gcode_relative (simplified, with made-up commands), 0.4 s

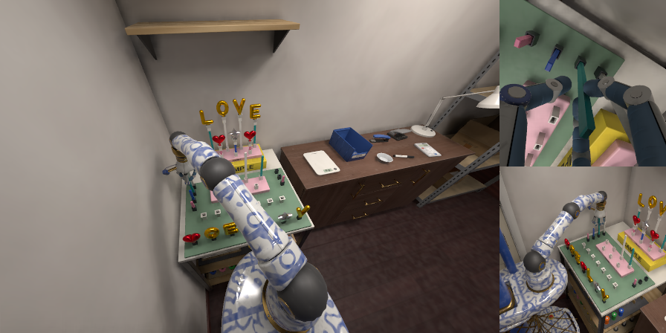R 640 303 155, 3 11 -99, 100 -2 3, 15, tips 0 -23 146, 11 3 143, -11 3 142. Base. Head -14 45. Camera 19 132 813, 68 -17 -71, -24 -97 0

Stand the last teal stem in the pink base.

G91 G1 X4.4 Y0.0 Z3.3 A0.0 B0.0 C0.0 S0.3
